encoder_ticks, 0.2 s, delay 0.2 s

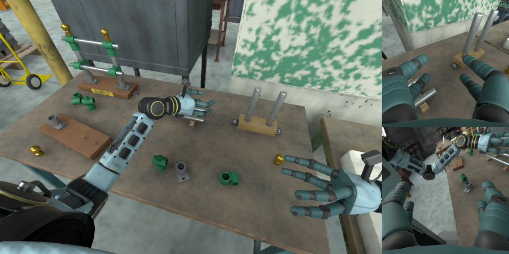R joints 3 29 1 117 113 -88 54, 365 -104 245, -12 98 -15, 90 5 -44, 112, tips 19 -66 131, 19 66 131, -19 66 131, -19 -66 131. L joints 13 22 -5 101 54 -46 64, 624 190 164, 80 -50 -34, -51 -86 6, 54, tips 19 35 131, 19 -35 131, -19 -34 131, -19 34 131. Torso joints 751. Base. Camera 125 31 609, 61 26 -75, 40 -92 0
2085,2383,2059,3378,3331,1045,2658,112,19,-66,131,19,66,131,-19,66,131,-19,-66,131,2196,2296,1989,3193,2662,1520,2774,54,19,35,131,19,-35,131,-19,-34,131,-19,34,131,751,0,0,2048

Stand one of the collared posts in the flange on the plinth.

2084,2383,2059,3378,3331,1045,2658,112,19,-66,131,19,66,131,-19,66,131,-19,-66,131,2370,2191,1882,2903,2895,1578,2428,53,19,35,131,19,-35,131,-19,-34,131,-19,34,131,751,0,0,2048
